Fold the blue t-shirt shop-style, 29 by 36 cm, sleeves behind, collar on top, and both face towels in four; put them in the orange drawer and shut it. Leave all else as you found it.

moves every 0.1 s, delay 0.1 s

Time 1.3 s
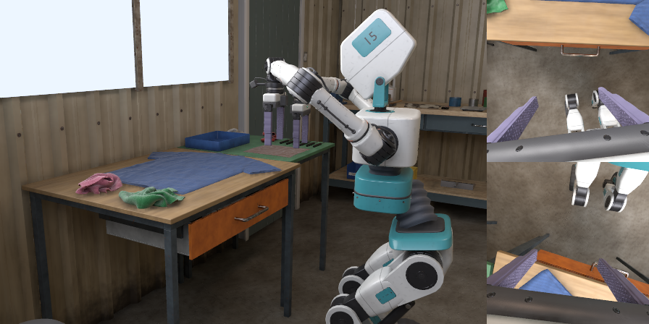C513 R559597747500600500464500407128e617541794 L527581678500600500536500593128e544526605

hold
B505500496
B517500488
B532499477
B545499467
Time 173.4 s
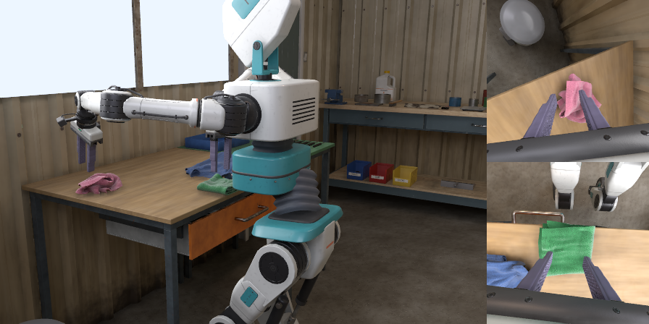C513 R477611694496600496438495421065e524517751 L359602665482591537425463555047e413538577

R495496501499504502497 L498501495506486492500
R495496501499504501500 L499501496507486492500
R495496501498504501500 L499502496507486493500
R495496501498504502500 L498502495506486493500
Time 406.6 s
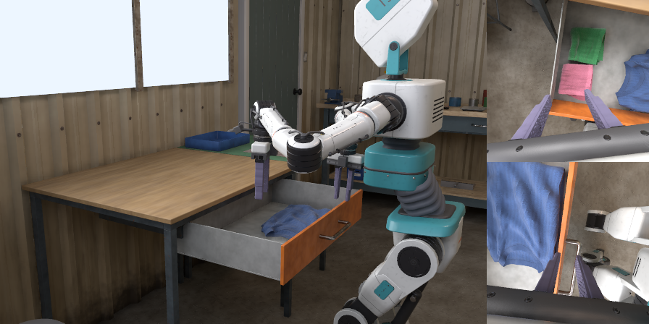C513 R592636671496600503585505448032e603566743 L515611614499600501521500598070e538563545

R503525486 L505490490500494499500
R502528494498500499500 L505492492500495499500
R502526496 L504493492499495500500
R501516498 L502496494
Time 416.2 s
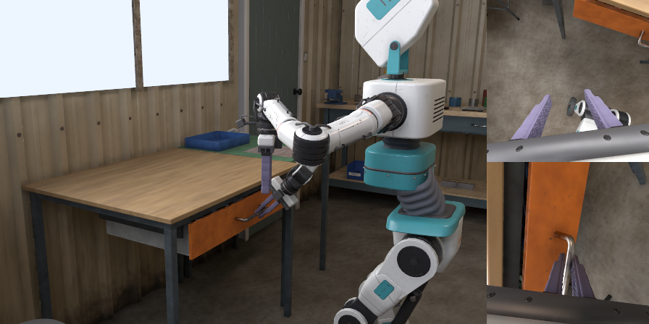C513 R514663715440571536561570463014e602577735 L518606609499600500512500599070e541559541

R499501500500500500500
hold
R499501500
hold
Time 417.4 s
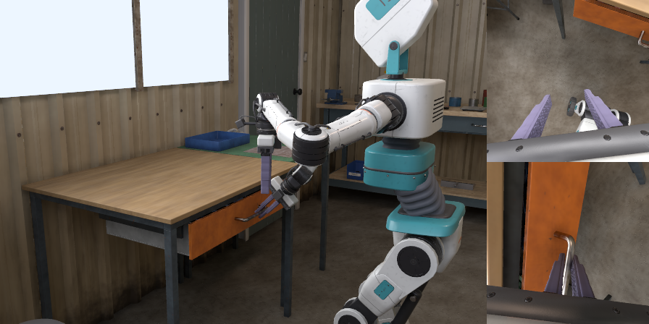C513 R514663715440571536561570463014e602577735 L517607609500600500512500599070e541559541

hold
R500500500500500500512
hold
hold
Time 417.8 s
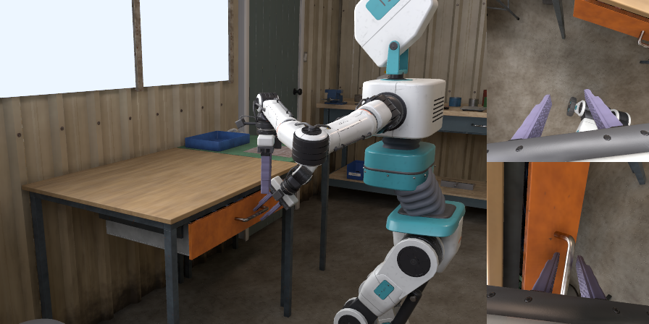C513 R514663715440571536561570463036e602577735 L517607609500600500512500599070e541559541

R505495497
R513486492
R517480490
R518478489500500500509
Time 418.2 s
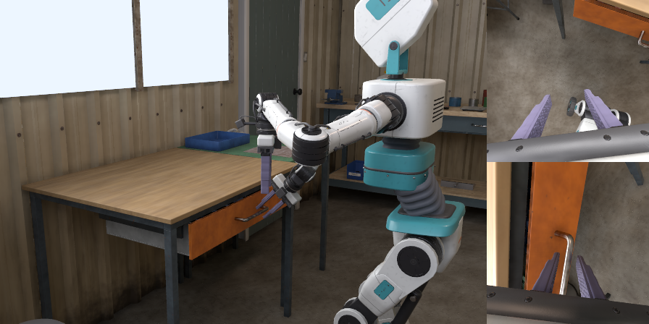C513 R519658712440571536561570463036e603575738 L517607609500600500512500599070e541559541

R524479492499500498500
R531481497498500496515e508486518
R537482501498501495500e511484521
R538483502497501495506
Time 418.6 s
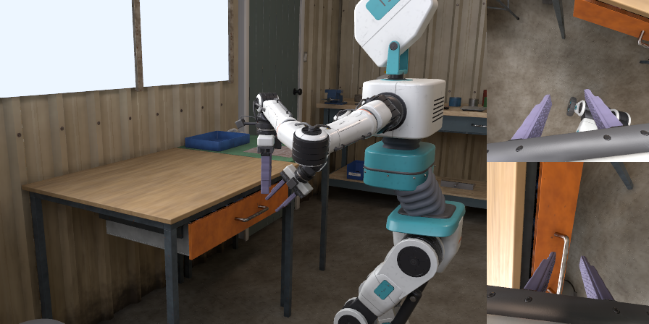C513 R532649710443574534564567462051e607569746 L517607609500600500512500599070e541559541

R538483501497501495500
R538483501497500494507
R538482501497500494500
R538482501497501495506
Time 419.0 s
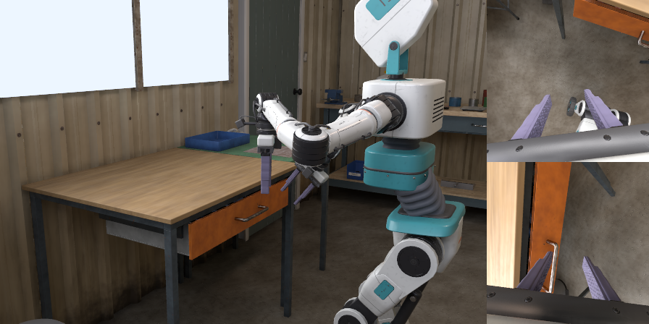C513 R549640710449580531569560458064e614564755 L517607609500600500512500599070e541559541

R539483501497501495500e515486515
R538483502497500494500
R528488502
R512495500
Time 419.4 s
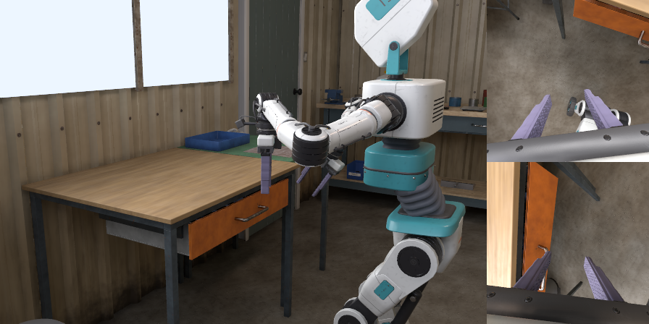C513 R564633711454584527572554456070e621559761 L517607609500600500512500599070e541559541

R503500500500501499500
hold
hold
hold
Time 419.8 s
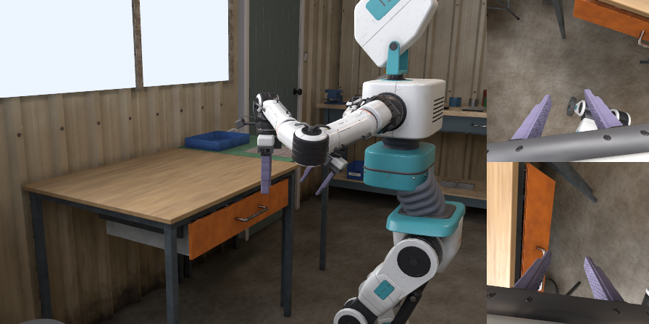C513 R565633711455585528572553456070e621559761 L517607609500600500512500599070e541559541

hold
hold
hold
hold
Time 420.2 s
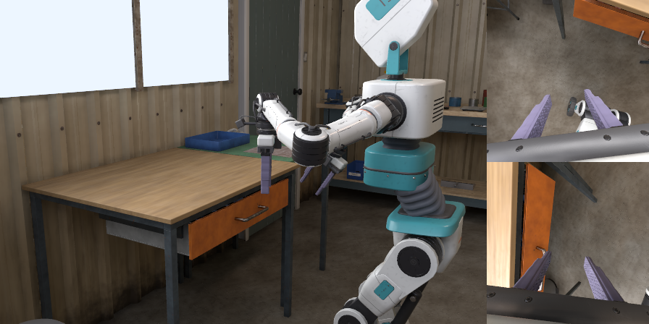C513 R565633711455585528572553456070e621559761 L517607609500600500512500599070e541559541

hold
hold
hold
hold
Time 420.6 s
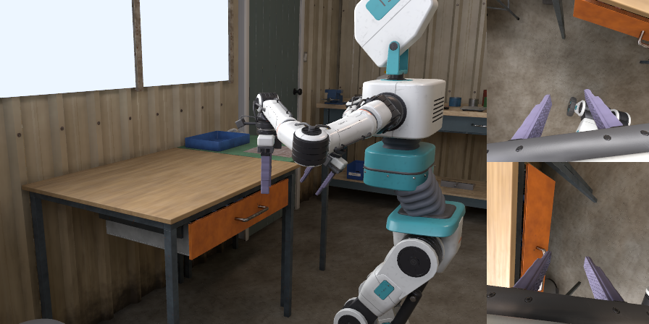C513 R565633711455585528572553456070e621559761 L517607609500600500512500599070e541559541

done
